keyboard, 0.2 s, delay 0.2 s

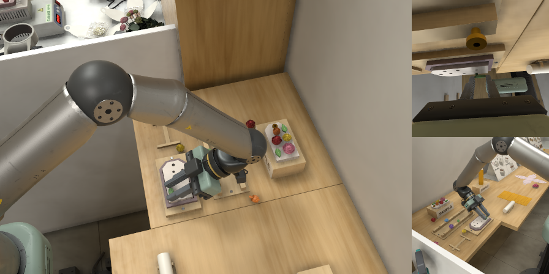R -111 835 432, -80 58 -16, 20 0 -98, 25. Camera 1684, -3 82 57, 100 4 0

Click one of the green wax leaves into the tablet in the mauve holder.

> f1 x6
